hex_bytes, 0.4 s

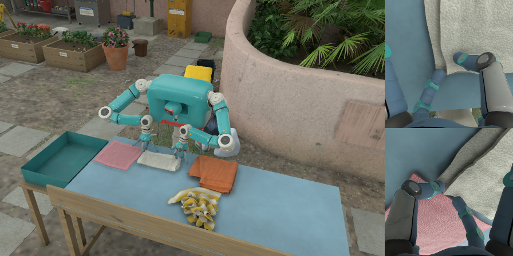R -267 1262 1658, -6 97 -22, -29 -23 -93, 18, tips 0 -16 123, 93 0 112, 0 16 123, -94 0 111. L -27 1266 1590, -20 97 -12, -80 -23 -56, 20, tips 0 17 123, 96 0 109, 0 -17 123, -93 0 112. Base. Camera 2095, 3 54 84, 100 -5 0

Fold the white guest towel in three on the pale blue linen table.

7F57957EE94780B7ECDAD8008008008228007E58008008008008008007C777B7E193D80F7F8D76800800800800800800800800800800800800800800800
